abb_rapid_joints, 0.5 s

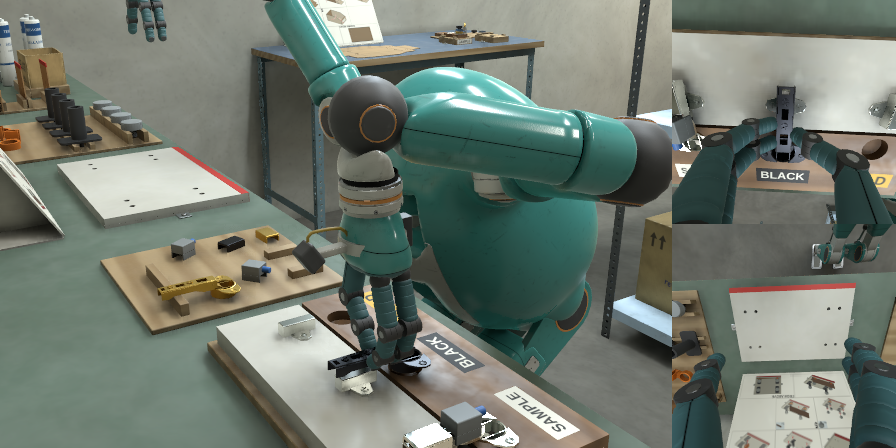R joints 28 147 13 60 -41 115 89, 422 -438 291, 0 0 -100, 0 100 0, 126, tips 0 -75 146, 12 74 147, -12 74 147. L joints 125 101 -76 89 -77 105 -74, 493 469 63, -2 3 -100, -3 -100 -3, 13, tips 0 15 144, 12 -15 146, -12 -14 146. Torso joints 302. Base. Camera 867 1034 447, -47 -81 -35, -86 51 -2
T_ROB_R: MoveAbsJ [28.0,146.8,12.8,60.2,-40.8,115.2,89.4], vmax, fine, tool0;
T_ROB_R: g_MoveTo 126.1;
T_ROB_R: Set_thumb [0.0,-74.9,145.6];
T_ROB_R: Set_index [11.5,73.6,146.7];
T_ROB_R: Set_middle [-11.5,73.6,146.7];
T_ROB_L: MoveAbsJ [124.8,101.2,-76.3,89.0,-76.5,104.5,-74.0], vmax, fine, tool0;
T_ROB_L: g_MoveTo 12.8;
T_ROB_L: Set_thumb [0.0,15.4,144.3];
T_ROB_L: Set_index [11.5,-14.7,145.6];
T_ROB_L: Set_middle [-11.5,-14.5,146.0];
Set_torso [301.6];
Set_base [0.0,0.0,0.0];

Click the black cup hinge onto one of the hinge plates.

T_ROB_L: MoveAbsJ [123.9,101.5,-76.5,89.6,-76.5,103.4,-73.8], vmax, fine, tool0;
T_ROB_L: g_MoveTo 0.0;
T_ROB_L: Set_thumb [0.0,1.7,138.5];
T_ROB_L: Set_index [11.5,-3.9,141.7];
T_ROB_L: Set_middle [-11.5,-3.4,141.9];
Set_base [0.1,0.0,0.0];
